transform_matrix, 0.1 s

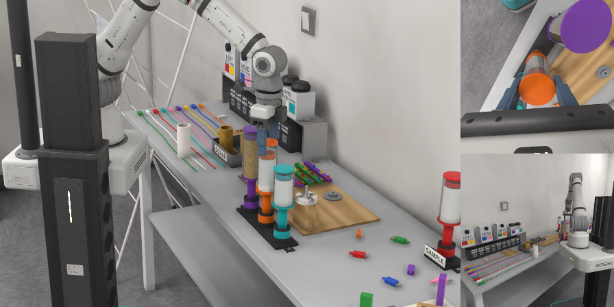R -132 -511 227, 0 0 -100, 94 -35 0, 52. Base. Camera -1940 -694 919, 92 14 -36, 15 -99 0
matrix: 0.351 0.936 0.005 -0.132 0.936 -0.351 0.005 -0.511 0.006 0.003 -1.000 0.227; gripper: 0.052
base: 0.000 0.000 0.000

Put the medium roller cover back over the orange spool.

matrix: 0.351 0.936 0.004 -0.132 0.936 -0.351 0.004 -0.511 0.005 0.003 -1.000 0.213; gripper: 0.050
